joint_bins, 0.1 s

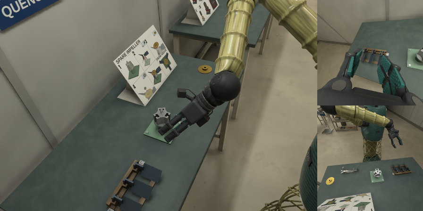R joints 123 33 70 133 60 59 127, 626 60 324, 64 33 -70, -5 -89 -46, 53. Torso joints 686. Camera 427 544 949, 31 -65 -69, -93 -35 -8

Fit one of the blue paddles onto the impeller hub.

121 136 123 121 141 107 107 100 128
